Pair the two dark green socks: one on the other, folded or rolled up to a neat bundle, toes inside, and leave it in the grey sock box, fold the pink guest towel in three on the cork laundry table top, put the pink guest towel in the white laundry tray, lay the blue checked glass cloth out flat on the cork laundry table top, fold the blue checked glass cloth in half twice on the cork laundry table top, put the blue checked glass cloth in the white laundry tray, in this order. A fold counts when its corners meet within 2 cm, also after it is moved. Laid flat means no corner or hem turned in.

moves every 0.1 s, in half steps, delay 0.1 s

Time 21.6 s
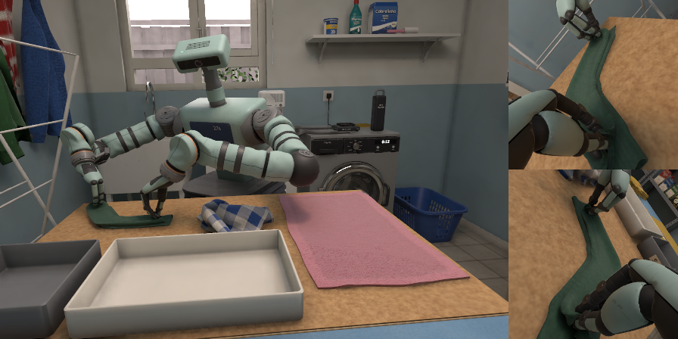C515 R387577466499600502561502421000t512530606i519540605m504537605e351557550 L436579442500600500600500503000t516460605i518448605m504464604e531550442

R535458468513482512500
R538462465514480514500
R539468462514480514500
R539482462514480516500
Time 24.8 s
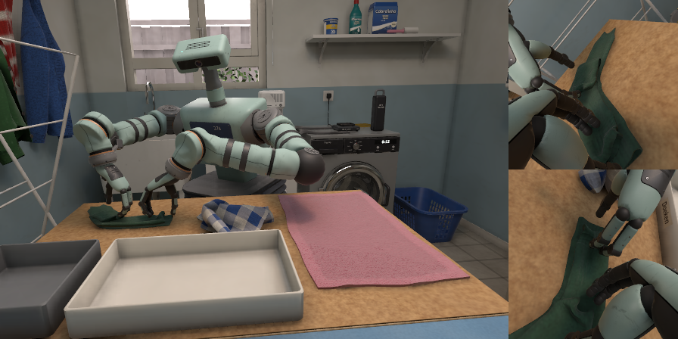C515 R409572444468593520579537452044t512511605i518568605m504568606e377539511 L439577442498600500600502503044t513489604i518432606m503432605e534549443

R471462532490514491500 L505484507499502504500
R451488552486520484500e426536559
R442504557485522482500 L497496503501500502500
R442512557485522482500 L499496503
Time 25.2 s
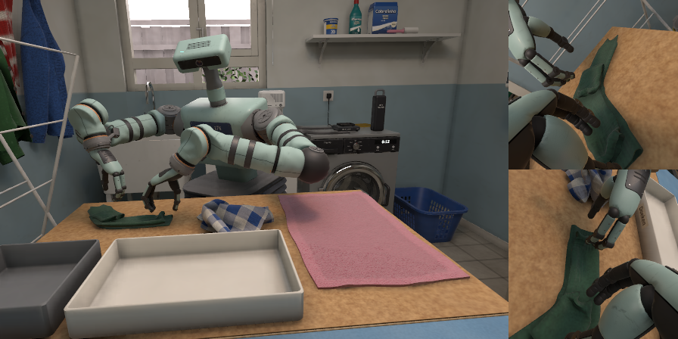C515 R403565451478596515576526440044t512511605i518568605m504568606e369538518 L440574443495600500600505502044t513489604i518432606m503432605e537548443

R446514558484524480500
R446514558485524482500
R446514556486522484500 L501496502
R454510549486518486500
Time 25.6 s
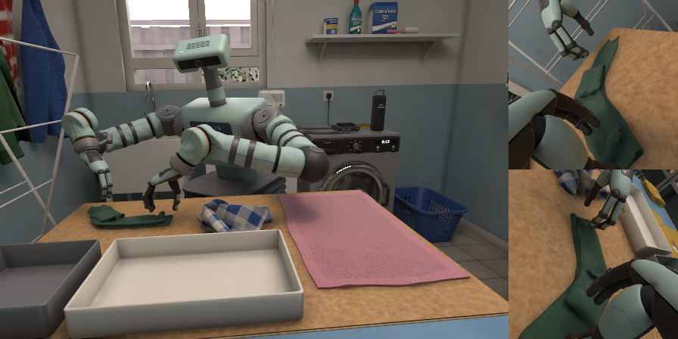C515 R392569463493600505566508425044t512511605i518568605m504568606e354548537 L440574443494600500600506503044t513489604i518432606m503432605e537548443

R466508536491514488500 L501496502
R480504522495508493500
R493500509
hold
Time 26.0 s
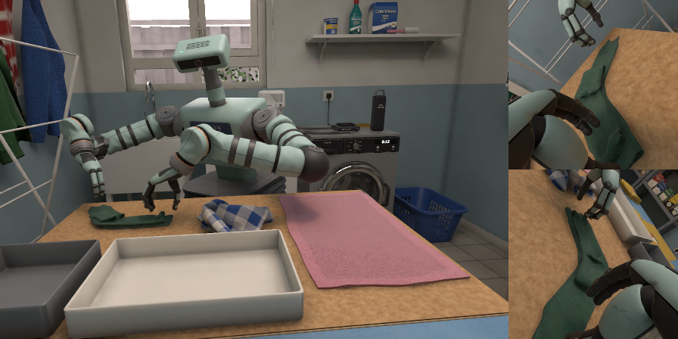C515 R385571469501600498559498419044t512511605i518568605m504568606e349553552 L440574443495600500600505503044t513489604i518432606m503432605e537548443

hold
hold
R503516501499500498500 L501514504
R503536501 L501532504
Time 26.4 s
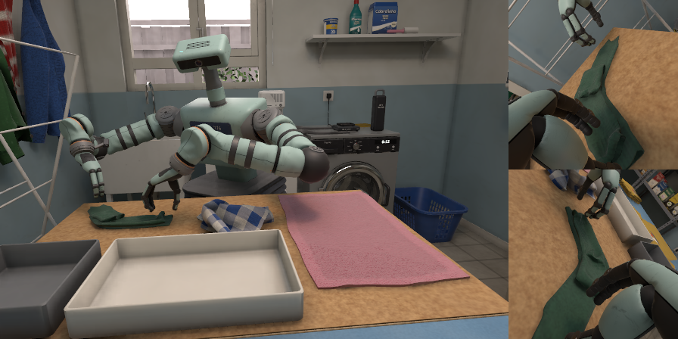C515 R385571469501600499559499419044t512511605i518568605m504568606e349553552 L440574443495600500600505503044t513489604i518432606m503432605e537548443

R503542501 L499530503
R501540502e511534502 L501520502
R501530504 L501514502
R503518503 L501512502
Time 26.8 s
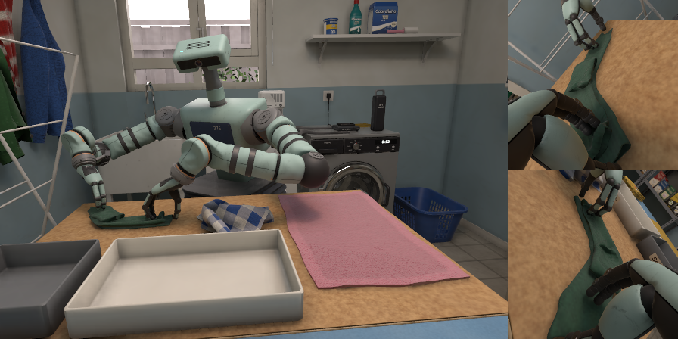C515 R385581469502600499559498419044t512511605i518568605m504568606e350559553 L440581443495600500600505502045t513489604i518432606m503432605e537552444

R503508501
R501504502 L501502502499500498500
hold
Rt501500500
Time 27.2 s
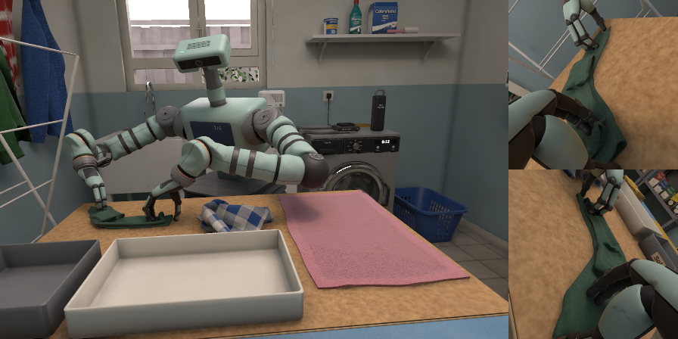C515 R386582469501600498559498419044t512511605i518568605m503568605e351561554 L440582443495600499600505503044t513489604i518432606m503432605e537553445

hold
L501504502
L501506502
Lt500500501
R501502502 Lm501501501
hold
L500508500i501501499
hold
Rt501500500
hold
Rt501503500i500497500m500497500 Lt500498500i500502501m500503500
Rt500505500i500495500m500495500 Lt500496500i499505501m500506500
R502502499499500498500 L501506502501500502500
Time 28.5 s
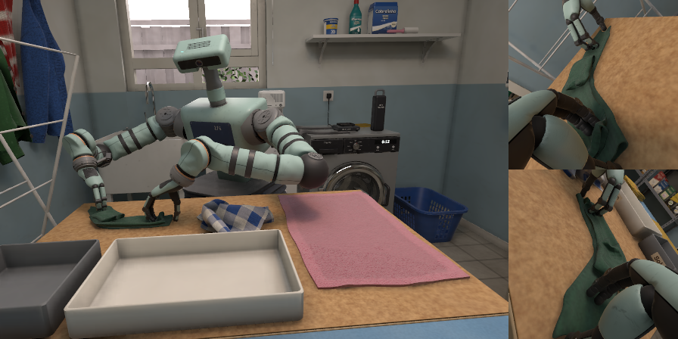C515 R386582469501600498559498419044t512511604i518567605m503568605e351561554 L440582443495600499600505503044t513489605i518433605m504433606e537553444

Ri500495500m500495500 Li500505500m500506500
R502504499497500499500t500505500i500495500m500495500 L500506500i500506500m500506500
R502504499497500497500i500495500m500495500 L498506501501500502500i500506500m500506500
R503504497497500497500i500495500m500495500 Lt500500499i500506500m500506500
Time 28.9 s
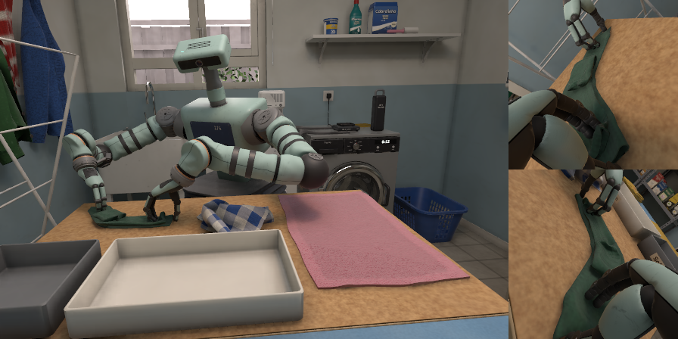C515 R386582469502600497559496419038t512511605i518562605m503563605e351562554 L440582443495600499600505503040t513490605i518437606m504437606e537553445

R503504497497500497500i500495500m500495500 L498508501499500503500i500507499m500506499
R503504497497500497500i500495500m500495500 Li500507499m500506499
R503504497496500495500t500503500i500495500m500495500 L500506500501500502500i500507499m500506499
R503502497494500496500t500502500i500495500m500495500 Li500505500m500505500
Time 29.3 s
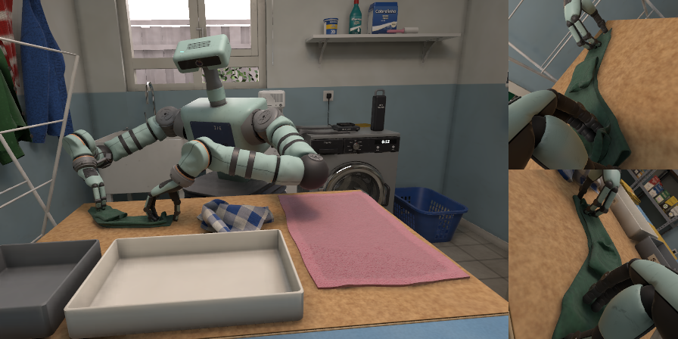C515 R386582469504600495559494419034t512510605i518556605m503557605e351562554 L439582443493600499600507503037t512492604i518443605m504443605e537554445

Ri500494500m500495500 L499506498501500504500i500505500m500505500
R504504499495500498500i500494500m500495500 Li500505500m500505500
R504502499494500496500i500494500m500495500 L500506500499498504500i500506500m500505500
R503504497496500495500t500503500i500494500m500495500 L500506500499498504500i500506500m500505500
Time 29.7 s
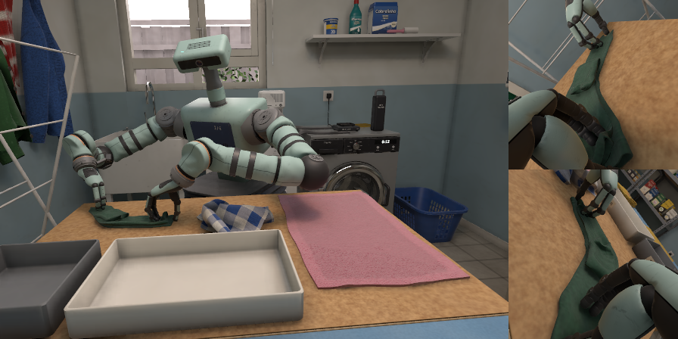C515 R386581468505600492559491420030t512508605i518550606m503551605e351563555 L439582443491600500600509502033t512493604i518448606m504448605e537554445

R503504497497500497500i500494500m500495500 L500508500500500506500i500507500m500505500
R503504497497500497500i500494499m500494500 L497508499i500507500m500506500
R501502497494500496500i500493498m500494500 L497508499499500504500i500508499m500506500
R501502497t501503500m500494500 Li500508498m500506500
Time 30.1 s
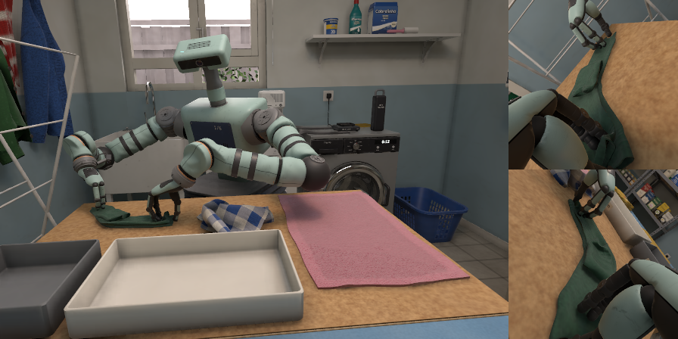C515 R387581468507599491559488420026t512505605i518543606m503544606e352564555 L439581443489599499599511503028t512495604i518454607m504453606e538555445

R503504497494500496500t501507500i500498500m500499499 L497508499m500506499
Rt501517499i499494498m500497498 L497506499t500492501i499501500m500502499
R501504497497500497500t502527497i498489495m501495496 L496506501t501483499i499505498m500504498
R503504497t502530495i498487493m501492496 Lt501475497i498509496m500505497
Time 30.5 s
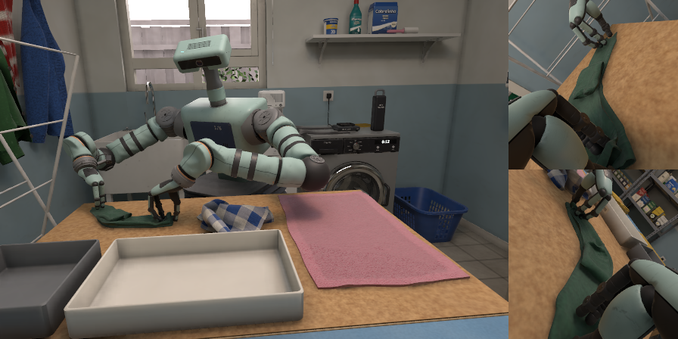C515 R387581467509599488558485420021t512505605i518538604m503540605e352566556 L438581443488599499599512503022t513495604i518462604m503459605e538555445

Rt502523494m501493497 Lt502469495i498512494m501507496
Rt501518495 L498506501t502472494i498510494m501507497
R501498502m500498500 Lt502480495i498506496m501506498
Rt501519494 Li498508495
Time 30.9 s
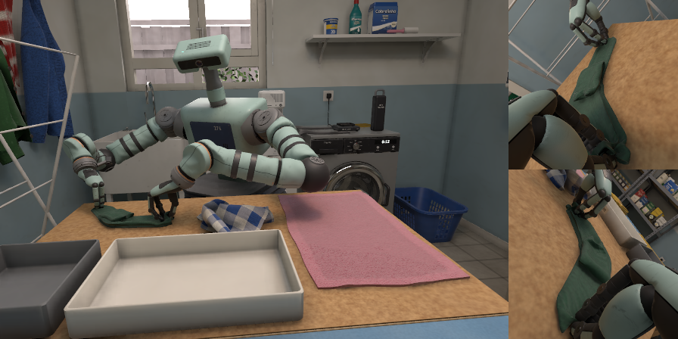C515 R387581467510599487558484420000t513521604i517533602m504532601e352566556 L438582443488599499599512503001t513480603i517467602m504465602e538555445

Lt502480495
Lt502480494i498509495
hold
R502492499503498501500 Lt502480494
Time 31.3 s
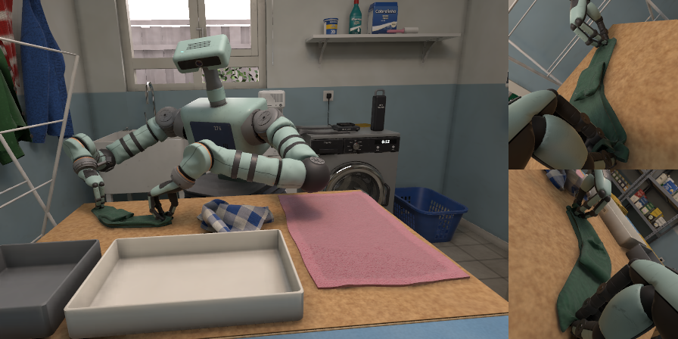C515 R387581467510599487558483420000t513523603i517534602m504532602e352566557 L438582443487599499599513503000t513478604i517466603m504466603e538555446

R503484497508496505500
R504474494512494510500
R508466493516492514500
R511464490519492517500
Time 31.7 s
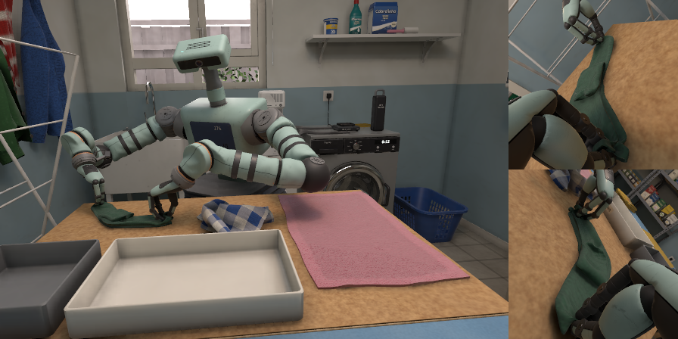C515 R388578466505600494562492422000t513523603i517534602m504532602e352562552 L438582443487599499599513503000t513478604i517465603m504466603e538555446

R514462486519490517500
R520460480519486517500
R528460471517482517500
R536468464516480515500
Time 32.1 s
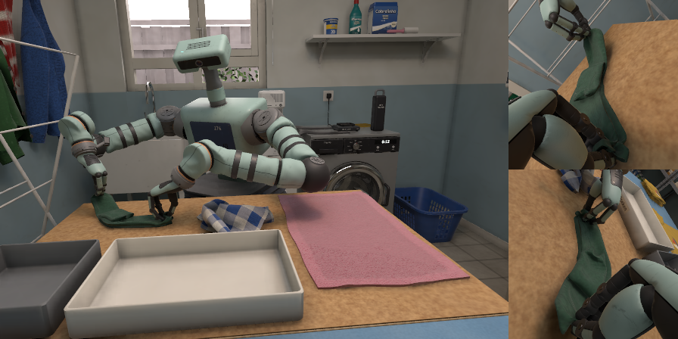C515 R391569462492599509569512428000t513523603i517534602m504532602e353549540 L438582443487599499599513503000t513478604i517465603m504466603e538555446

R539484460514478516500
R537500461512478517500
R536516464512478517500
R531526469510482516500
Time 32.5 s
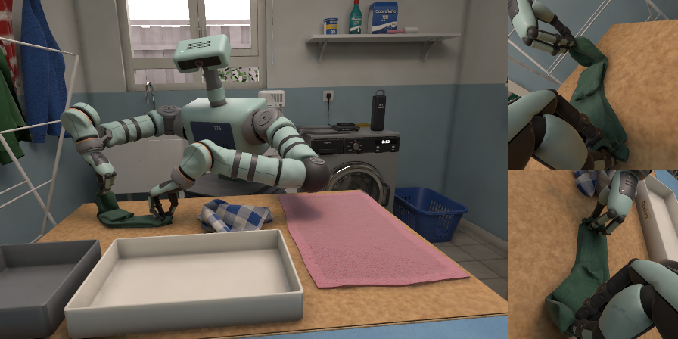C515 R399568453478596518577529443000t513523603i517534602m504532602e362540524 L438582443487599499599513503000t513478604i517465603m504466603e538555446

R525530476507486512500
R514524486503492508500
R506510498
R501500502
